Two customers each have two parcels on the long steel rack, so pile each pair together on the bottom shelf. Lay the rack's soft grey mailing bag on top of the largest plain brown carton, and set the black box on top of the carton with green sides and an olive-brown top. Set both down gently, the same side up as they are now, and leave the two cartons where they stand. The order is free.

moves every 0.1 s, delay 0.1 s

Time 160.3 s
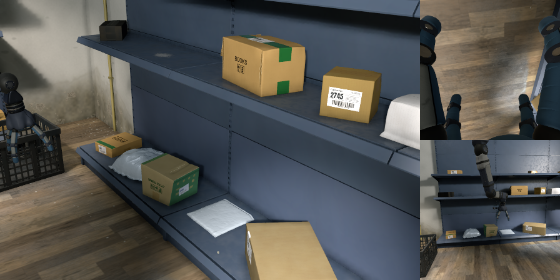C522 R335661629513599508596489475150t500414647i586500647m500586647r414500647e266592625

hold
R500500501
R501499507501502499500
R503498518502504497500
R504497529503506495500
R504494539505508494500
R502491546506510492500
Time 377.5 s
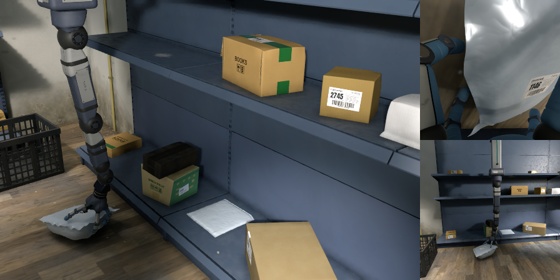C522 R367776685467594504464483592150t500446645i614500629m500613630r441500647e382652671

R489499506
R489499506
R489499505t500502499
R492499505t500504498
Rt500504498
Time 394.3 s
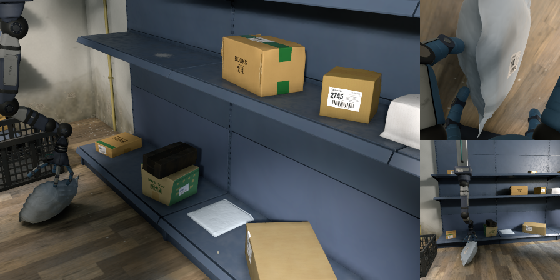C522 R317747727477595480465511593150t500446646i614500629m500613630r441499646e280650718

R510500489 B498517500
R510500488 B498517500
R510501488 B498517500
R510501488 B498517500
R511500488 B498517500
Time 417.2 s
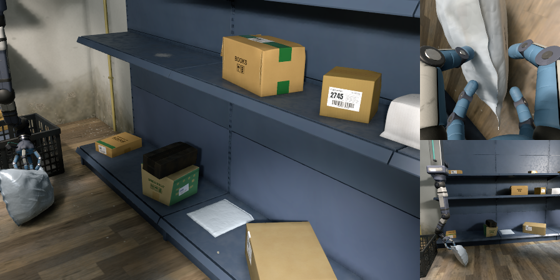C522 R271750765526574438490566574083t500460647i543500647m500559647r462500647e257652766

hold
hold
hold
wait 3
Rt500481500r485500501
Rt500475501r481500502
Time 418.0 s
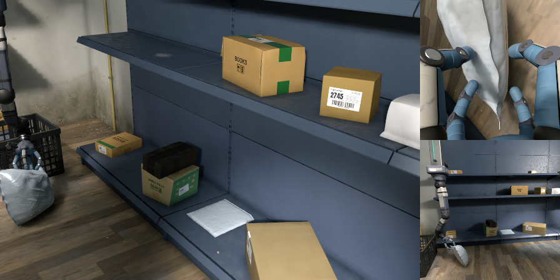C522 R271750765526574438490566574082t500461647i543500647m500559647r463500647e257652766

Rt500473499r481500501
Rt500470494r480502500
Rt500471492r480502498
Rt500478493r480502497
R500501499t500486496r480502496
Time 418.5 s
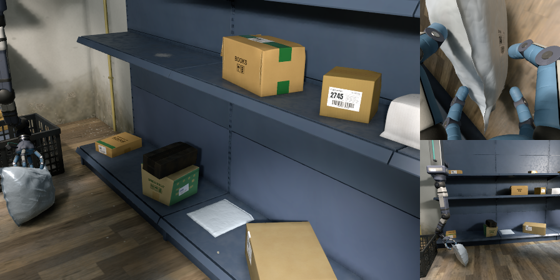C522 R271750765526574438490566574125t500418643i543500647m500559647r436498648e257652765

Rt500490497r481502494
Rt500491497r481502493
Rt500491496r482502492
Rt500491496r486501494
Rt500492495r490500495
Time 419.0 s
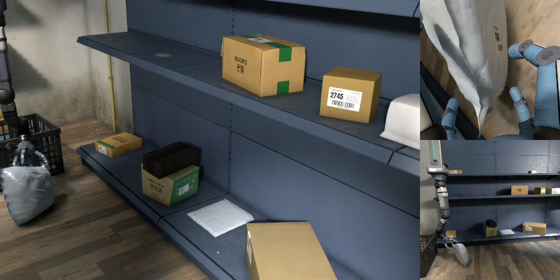C522 R271750765526574438490566575145t500398636i543500647m500559647r407500639e257652765

Rt500492495r492500496
Rt500492494r493500497
Rt500495495r494500497
Rr494500497
Rt500500499i499499500r494500496
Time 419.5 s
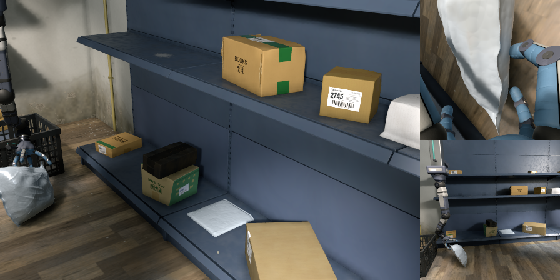C522 R271750765525574438490566575150t500385628i544501647m500559647r392500633e257652765

Rr495500496
hold
hold
hold
Rr497500498
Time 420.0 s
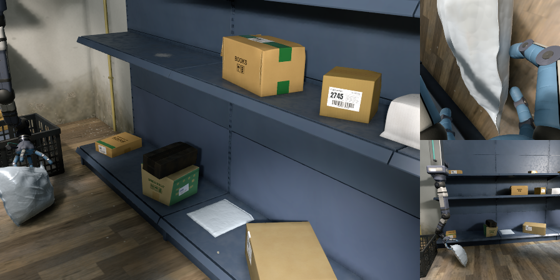C522 R271750765525574438490566575150t500385627i544500647m500559647r388500630e257652765

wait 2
R501502497501499502500
R503504493503499504500
R504504490505498505500
R503504490506497506500
R501504490505497506500
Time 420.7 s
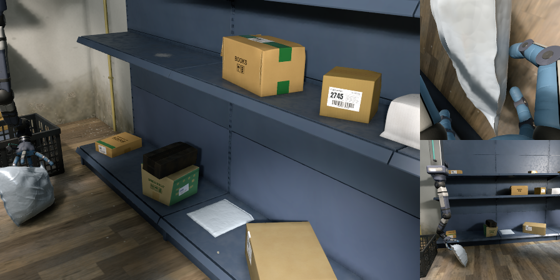C522 R272752763523578442485562577150t500385627i544500647m500559647r385500628e258651760

R500503490505498506500
R500502490506498507500
R500502490506497507500
R499503490505497506500
R499504491505497505500
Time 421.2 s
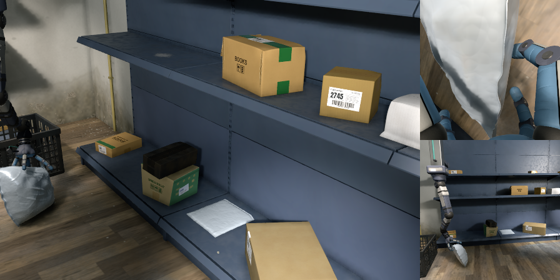C522 R272753758515586451474551582150t500385627i544500647m500559647r385500628e254648749

R500504491503498504500
R501504491
R501503495
R501501498
hold
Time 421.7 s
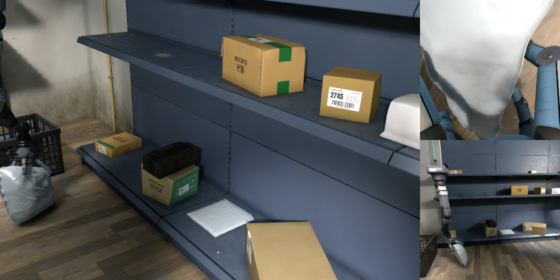C522 R272756754510589455469546583150t500385627i544500647m500559647r385500628e247648747

hold
R500500500501500500500
hold
R500500499500500500500
hold
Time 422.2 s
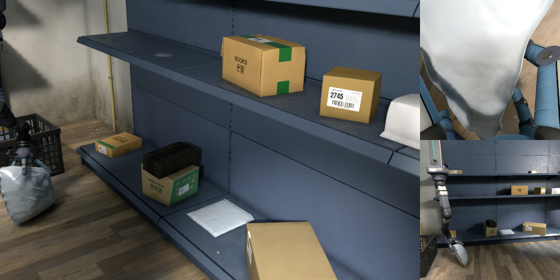C522 R272756753511589456469545584150t500385627i544500647m500559647r385500628e247647747

hold
hold
Rt500501501
Rt500514511i492500502m500483500r512500509
Rt500526518m500492503r517500512
Ri492500503m500492504r518500512
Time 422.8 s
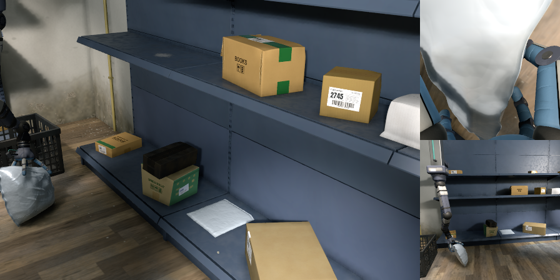C522 R272756753511589456469545584150t500388630i543500647m500556647r387500630e247647747

Rt500530514i492499502m500492503r518500510
Rt500531512i492497502m500492503r519500509
Rt500531510i491496501m500491502r519500508
Rt500533507i488494500m500489501r520500507
Rt500534506i486493499m499486500r520500507
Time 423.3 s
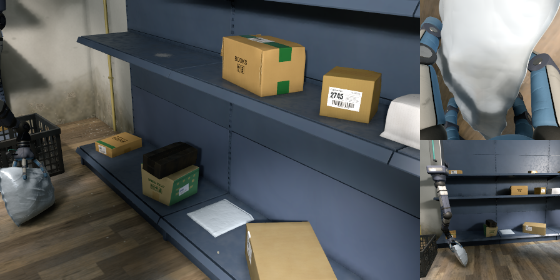C522 R272755753511589455469546583113t500417648i541507652m501547652r409500644e247647746

Rt500535504i485492498m498485499r520500506
Rt500536502i484491498m498484498r520499505
Rt500537501i484491498m498483498r520499505
Rt500536501m498483498r520499505
Ri483490498m498483498r520499505
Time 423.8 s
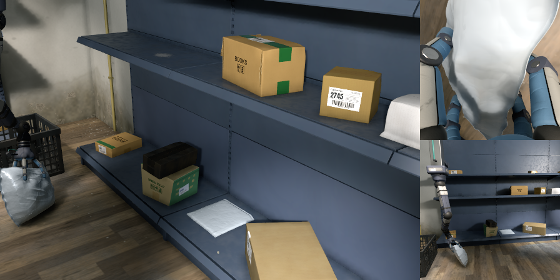C522 R272755753511588454470547583094t500432652i539510653m502542653r416501646e248647747

Rt500533500m498482497
Rt500533500m497481497
Rt500533500i482489497r520499505
Rt500533499i482488497
Rt500533499m497481497
Rt500533499r520499505
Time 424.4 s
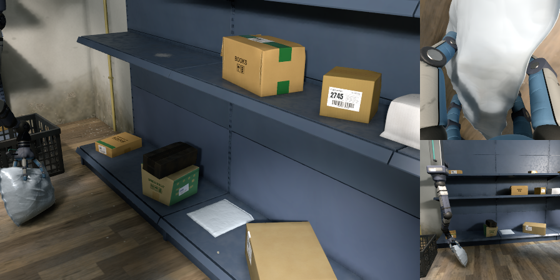C522 R272755753511588454470547583086t500438653i539512653m503540654r417501647e248647747

Rt500533498m497481496
Rt500533498m497480496r520500504
Rr520500504
hold
Rt500533497r520500504
hold
Rr520500504
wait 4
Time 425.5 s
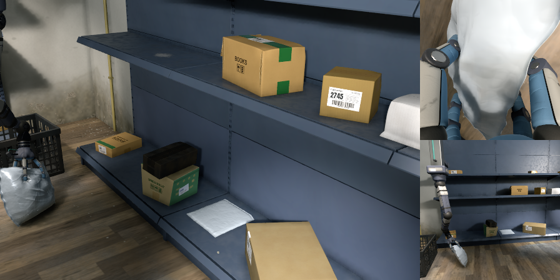C522 R272755753511588455469547583079t500444654i539513653m504539654r419500647e248647747

hold
Rr520500504
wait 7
R499499501
R499495501
R500493500
R499493500t500532497
R499493501t500532497
R499493501t500532497m496480496
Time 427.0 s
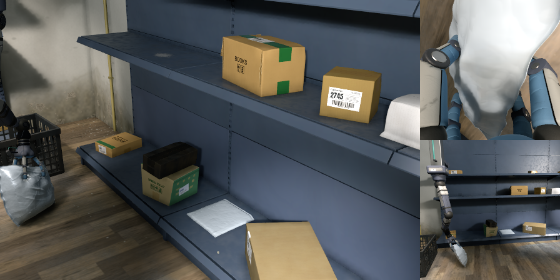C522 R272752753511588455469546583079t500444654i539513653m504540654r419500647e249646744

R499495501t500532497
Rt500532496m496480496
Rt500532496r520499504
Rt500532496
Rm496480496
Rt500532496r520499504
Rt500532496
Ri482486498
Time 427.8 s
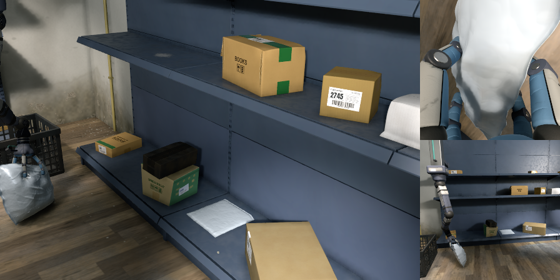C522 R272750753511589455469546583078t500447654i539515653m504542654r421501648e249646742

Rt500532496m496480496
Rt500532496r520499504
Rt500532496i481486497
Rt500532496
Rt500532495m495480496
Rt500533495
Ri482486498r520500504
R499494500m495480497
R500481500
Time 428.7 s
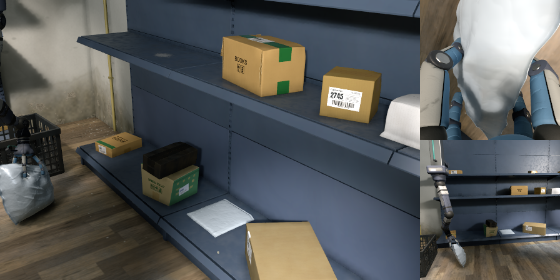C522 R272750753511589455469546583078t500449655i539517652m505543654r421501648e249646742

R499472501501500501500i481486498
R495472502501501503500t500532495i481486498m495480497r520501503
R491478509503502505500t500532495r520502502
R485487521508503508500t500532494i481486498r520502502
R487493530512503509500t500533493m495480497r520502501
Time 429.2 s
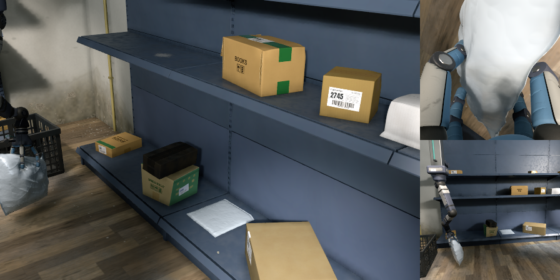C522 R269738756505591460468540586077t500453655i537521652m505547655r433498651e252642733

R498493536515502507500r520502501
R513491538516502502500i481485497r520502501
R527489534515501497500t500532494m495480498
R536487526513501493500i481485498r520502501
R540485517510501490500i482486499
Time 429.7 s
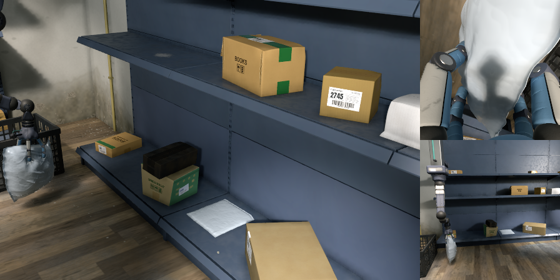C522 R274733776499599486469513594077t500456655i537523651m505549655r435499652e228643746

R542484510508500488500t500533493m495479498
R544482502506500487500i481485498m495479498r520501501
R544481496503501487500i480485498m494479498
R542480491501501487500t500533492i480485498m494479498
R541479486500501487500r520501500
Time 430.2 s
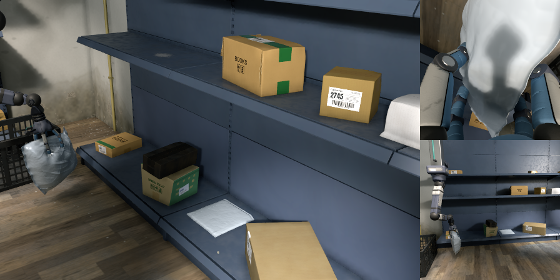C522 R298724779520598498472508596076t500457655i537525651m506550655r437499652e223646763

R538478482499501487500i480485498
R536478479498501487500t500533492
R534477476496501488500
R531476473495502488500
R528475470494502488500t500533492m494479498
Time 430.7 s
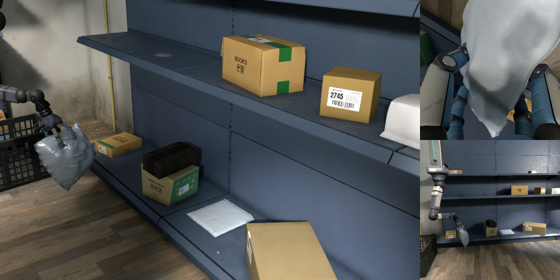C522 R319712768542591493476518595075t500458655i537525651m506550655r438500652e226648774

R525474469493502489500
R522474467492502489500
R520473465491502489500t500533491m493479498
R517473465491502490500
R515472464491503491500m493479498
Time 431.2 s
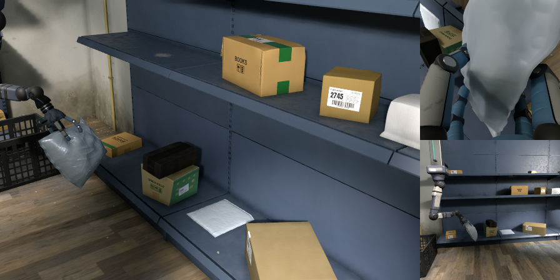C522 R332698749558579480484535592075t500459655i538525651m507551655r438500652e231649780

R512472463490503491500m493479498
R509471462489503492500
R507471462489503492500m493479498
R506475468491503493500
R504486483495502496500m493479498
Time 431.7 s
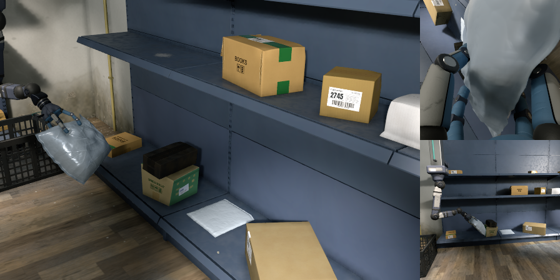C522 R338683728567564463495553585075t500459655i538525651m507551655r438500652e237650784

hold
hold
Rm493479498
hold
hold
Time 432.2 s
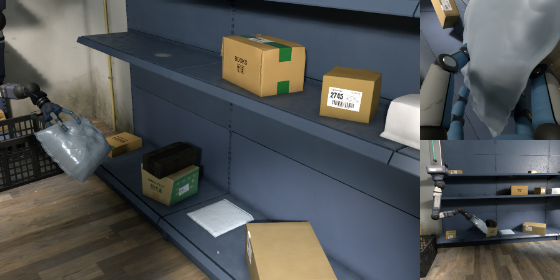C522 R339681726568562461497555583075t500460655i538525651m507551655r438501652e239651784

hold
hold
hold
hold
hold
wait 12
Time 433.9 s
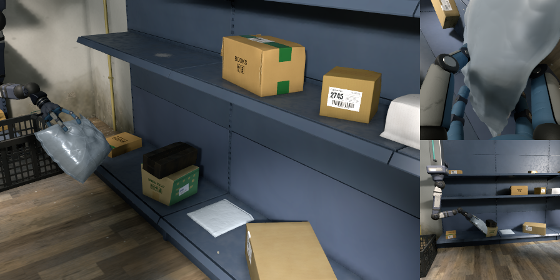C522 R339681726568562461497555583075t500460655i537525651m507551654r438501652e239651784

hold
hold
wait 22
R502497498497500495500
R503496497494500490500
R503496497493501488500
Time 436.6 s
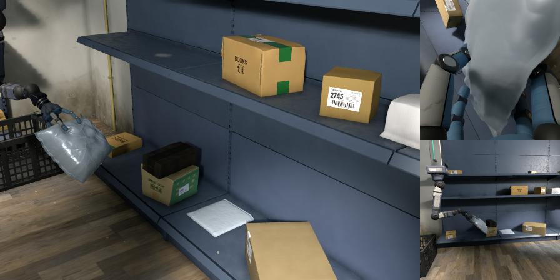C522 R339680725570558459500558582075t500460655i537525651m508551654r438500652e238650784

R503496497494501489500
R502497498496500493500
hold
hold
hold
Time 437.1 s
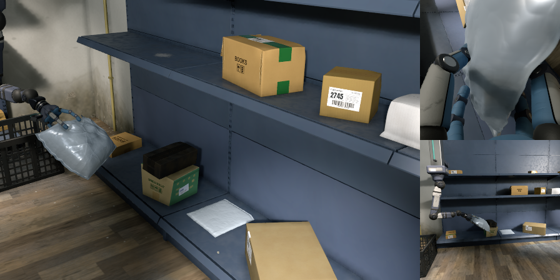C522 R340679724576547455507563578075t500460655i537525651m508551654r438500652e235649786

hold
B500499500
B500497500
B500495500
B500494500
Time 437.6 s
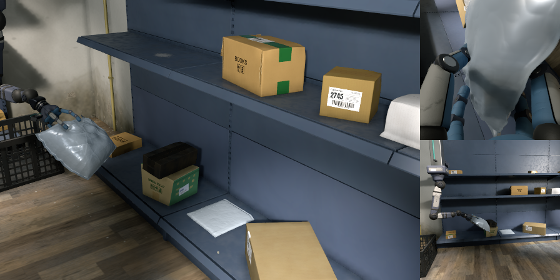C522 R341679724576547455507563578075t500460655i537525651m508551654r438500652e235649786

B500493500
B500492500
B499491500
B499490500
B500490500
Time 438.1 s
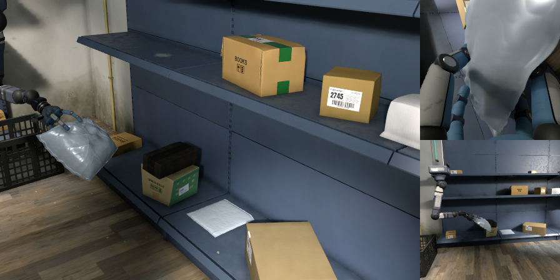C522 R343679720576547455507563578075t500460655i537525651m508551654r438500652e237649782

B500490500
B500490500
B500491500
B499491500
B499492500
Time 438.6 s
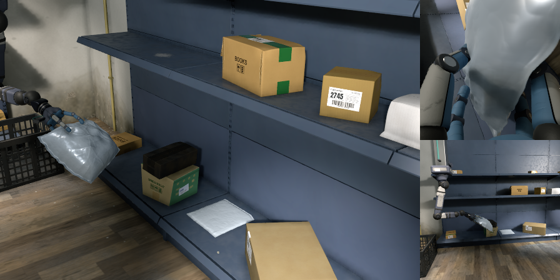C522 R346679715576547455507563578075t500460655i537525651m508551654r438500652e240649778

B500493500
B500495500
B500496500
B500497500
hold
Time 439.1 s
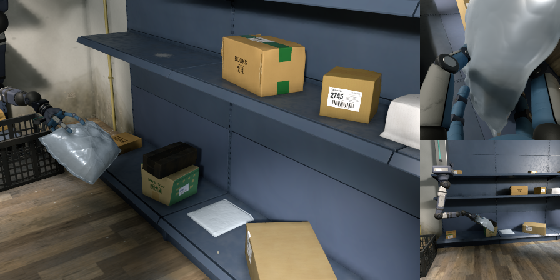C522 R348679713576547455507563578075t500460655i537525651m508551654r438500652e242649775

hold
B500498500
B500496500
B500495500
Rr519500500 B500494499
